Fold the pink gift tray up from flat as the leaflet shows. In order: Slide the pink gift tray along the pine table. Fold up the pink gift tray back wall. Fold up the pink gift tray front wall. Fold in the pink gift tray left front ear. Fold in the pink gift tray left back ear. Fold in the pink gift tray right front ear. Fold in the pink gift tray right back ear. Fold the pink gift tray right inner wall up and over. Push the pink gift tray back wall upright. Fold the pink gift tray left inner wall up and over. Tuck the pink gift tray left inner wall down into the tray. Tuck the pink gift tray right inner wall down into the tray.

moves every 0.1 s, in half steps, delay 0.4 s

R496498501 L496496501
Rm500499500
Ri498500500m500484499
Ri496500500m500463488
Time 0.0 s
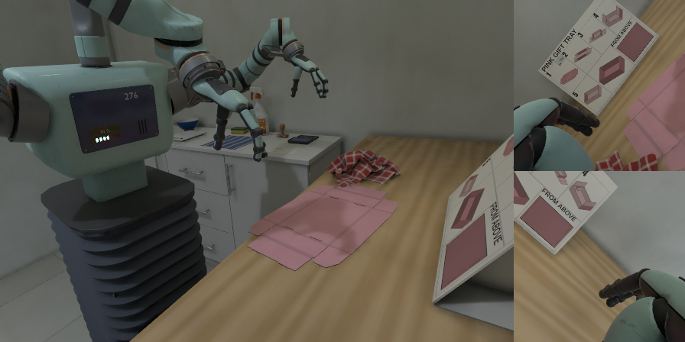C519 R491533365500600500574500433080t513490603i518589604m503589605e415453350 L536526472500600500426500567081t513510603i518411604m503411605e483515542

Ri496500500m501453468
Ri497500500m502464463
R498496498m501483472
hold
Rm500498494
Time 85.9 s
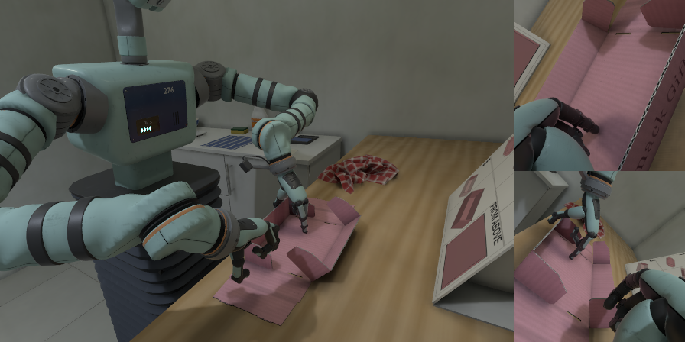C519 R494580348519596521566472570030t513510591i513569591m506537563e400542327 L515590405490598518437480575054t516507602i513417605m505463563e534534483

R500504502
hold
hold
hold
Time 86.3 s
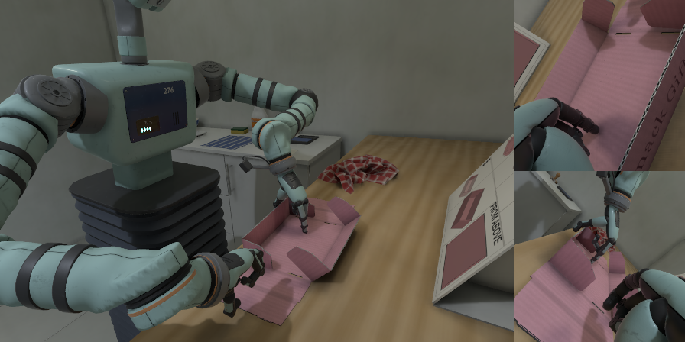C519 R491588345521594528557465575029t513510591i513568592m506537563e401547329 L515590405490598518437480575054t515507602i513417605m505463563e534534483

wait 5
Lt499506500i500499500
Lt498514497i500499500
Lt496513496i500501500
Lt496511495i500501500
L501512504t496507496
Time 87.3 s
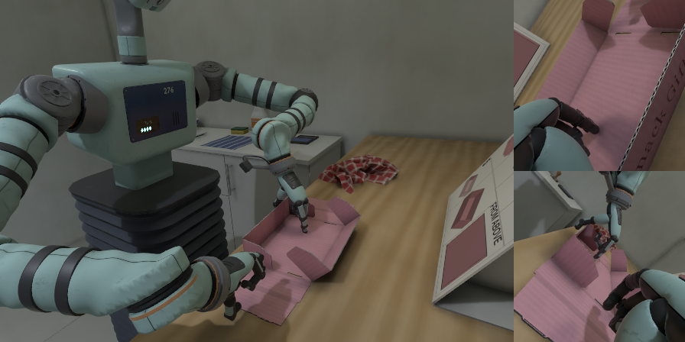C519 R491589345521594527557466575029t513510591i513568592m506537563e401547329 L514590405490598518438480575054t515507602i513417605m505463563e534534483

Lt495504497
L501512506505500503500t495499500
Lt495497501
Lt498497501
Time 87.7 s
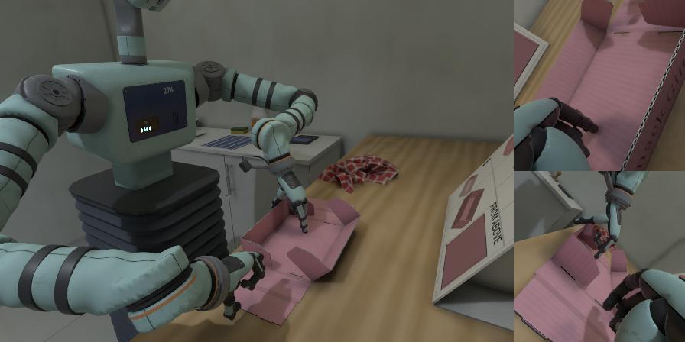C519 R491589345521594527557466575029t513510591i513568592m506537563e401547329 L514590405490598518438480575071t512522598i512415605m505463563e534534483

Lt499499500
Lt501500500
hold
R500500502 Lt501499501
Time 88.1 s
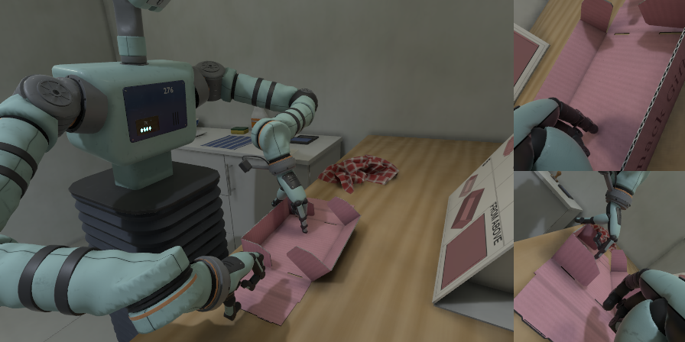C519 R491589345521594527557466575029t513510591i513568592m506537563e401547329 L514590405490598518438480576072t507524596i512416605m505463563e534534483

R503510504
R503522506
R503522506
R503516508
R505508509
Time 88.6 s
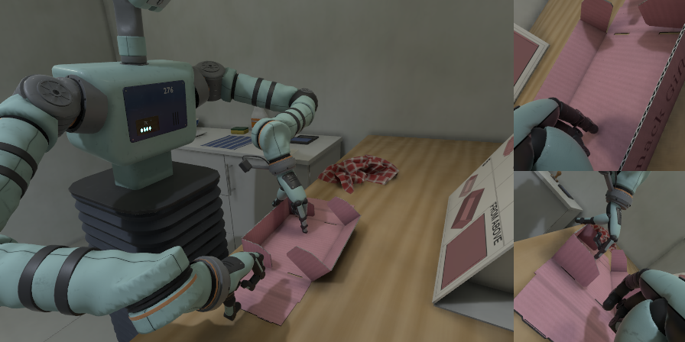C519 R491589345521594527557466575029t513510591i513568592m506537563e401548330 L514590405490598518438480576072t507524596i512416605m505463563e534534483

R508502513
R508502515
R508502515
hold
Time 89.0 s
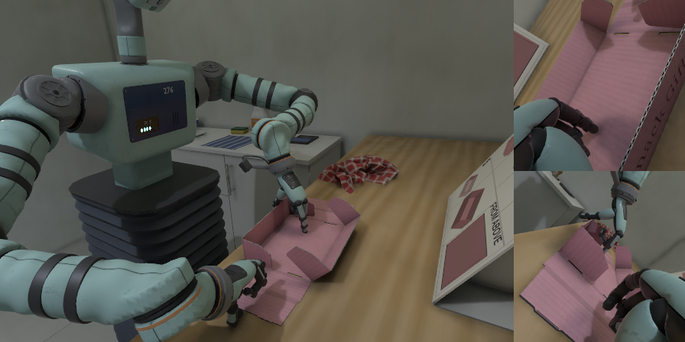C519 R491593346521594527557466575029t513510591i513568592m506537563e402550331 L514590405490598518438480576071t507523597i512416605m505463563e534534483

R505502509
R505498507t501501500
R505494507
R505490507
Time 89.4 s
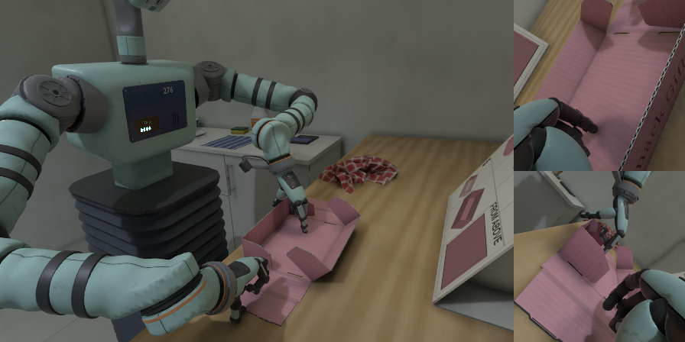C519 R492593348521594526557467575030t512509591i513568592m506537563e402550331 L514590405490598518438480576072t507523597i512416605m505463563e534534483

R505488507t501503500
R503486508t501503499
R503482510t501504499
R505480509
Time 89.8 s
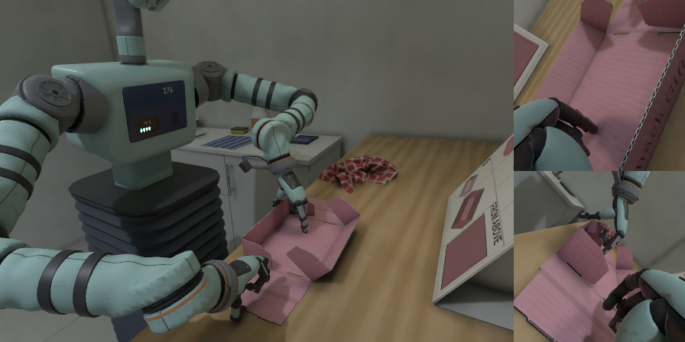C519 R493593348521594527557466575031t513508591i513568592m506537563e403550331 L514590405490598518438480576071t507524596i512416605m505463563e534534483

R508480511t501504498
R508480515t501504498
R509478519
R511480521
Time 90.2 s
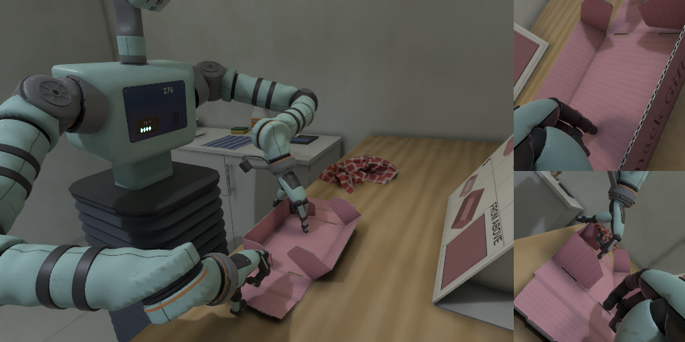C519 R493589349521594527557466575031t513509591i513568592m506537563e402548330 L514590405490598518438480576071t507524596i511416605m505463563e534534483

R513484520
R508492515 L499512504
hold
R503502506
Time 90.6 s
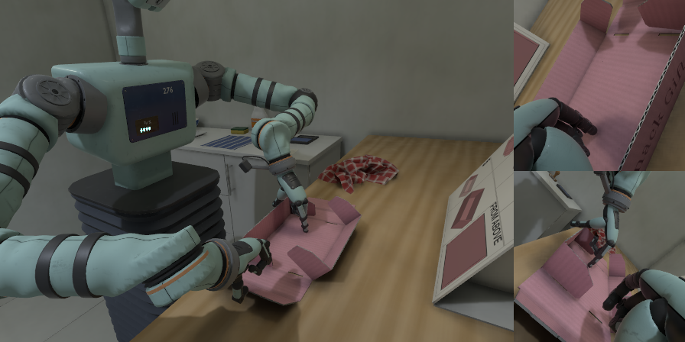C519 R494585351521594526557467575028t513511590i513568592m506537563e403546329 L514590405490598518438480575071t507524596i510416605m505463563e534534483

Rt500499500
Rt500498500
R498506498 L499512504505498505500
R488510486500496502500t500498500 L496510503505492507500
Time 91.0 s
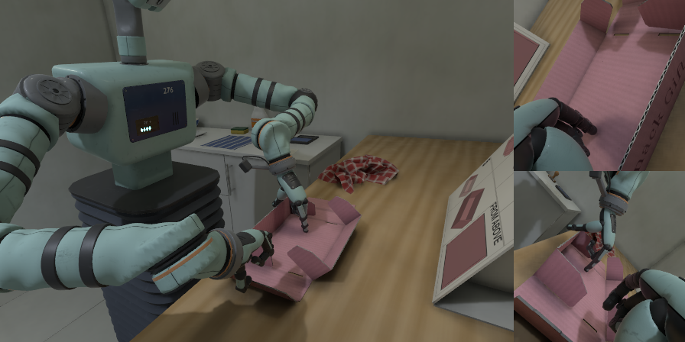C519 R495583352521594526557466575027t513513590i513568592m506537563e403546329 L514590405490598518438480575071t507524596i510416605m505463563e534534483

R485518478498494502500 L496510501507486507500
R487528478496496503500 L496510499507484507500t499500500
R490534485496500503500t500499500 L496510501507484509500t497500499
R497534496496500503500 L496510501507484509500t495500499
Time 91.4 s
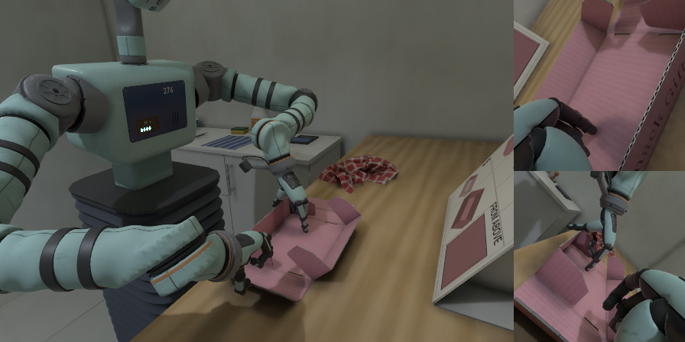C519 R494585351520594527556467576028t513511590i513568592m506537563e403546329 L514590405489598518436479574071t507523597i510416605m505463563e534534483

R505524509496500503500 L496510501505488507500t495500499
R513510520
R516494526
R514484524496500503500e511488494 L497512505505500505500
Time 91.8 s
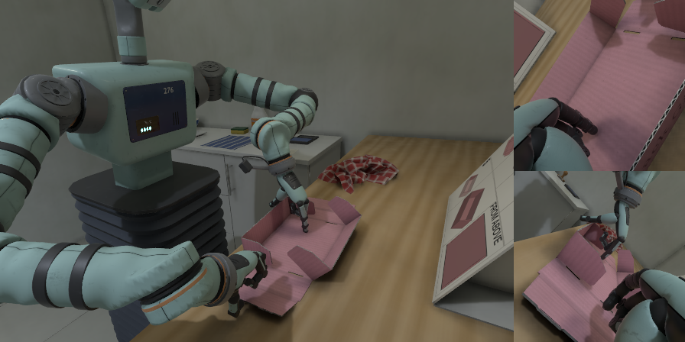C519 R492592347518595525556469577029t513510591i513568592m506537563e403548330 L513589404483597518428476565072t505524596i511416605m505463563e534533480

R514466524494500503500e513476490
R516444526495500505500e516468488
R523432535493500505500e526462486
R531434548491500507500
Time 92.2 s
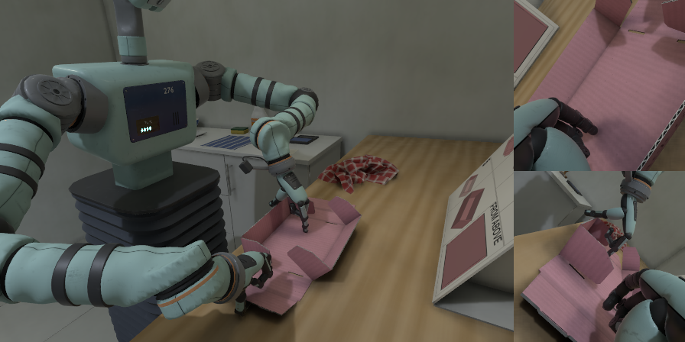C519 R494592352517596523556472578029t513510591i513568592m506537563e405548330 L513589403483597518427475563071t502524595i511416605m505463563e534533479

R528450542493500505500
R513476522496500503500
Lt499499500
R500498500 Lt497499499
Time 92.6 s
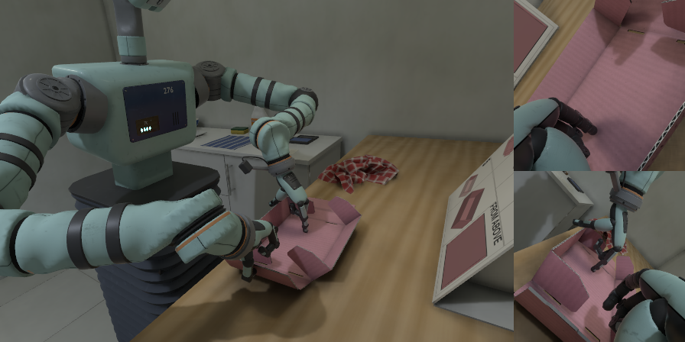C519 R499579359513598517558479579030t513510591i513568592m506537563e411540328 L513589403483597518426475563071t501524595i510416605m505463563e534533479

Lt496499499
hold
hold
R518488530494500503500 Li501500500
